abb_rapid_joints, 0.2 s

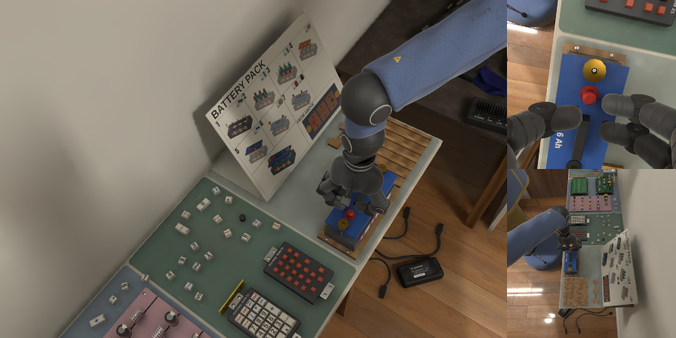R joints 104 47 -120 127 -69 -4 143, 589 -251 117, 0 0 -100, 92 39 0, 17, tips 0 -21 158, 15 19 160, -15 19 160. Torso joints 770. Base. Camera 263 183 1092, 47 -28 -83, -62 -78 -9
MoveAbsJ [104.0,47.4,-120.0,126.5,-68.6,-4.2,143.1], vmax, fine, tool0;
g_MoveTo 17.2;
Set_thumb [0.0,-20.6,158.1];
Set_index [15.2,19.0,160.2];
Set_middle [-15.2,19.0,159.9];
Set_torso [770.2];
Set_base [0.0,0.0,0.0];

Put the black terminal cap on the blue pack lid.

MoveAbsJ [104.6,45.2,-119.0,125.2,-69.5,-2.8,141.6], vmax, fine, tool0;
g_MoveTo 16.9;
Set_thumb [0.0,-20.9,158.2];
Set_index [15.2,19.2,160.1];
Set_middle [-15.2,19.4,160.1];
Set_base [0.0,0.1,0.0];
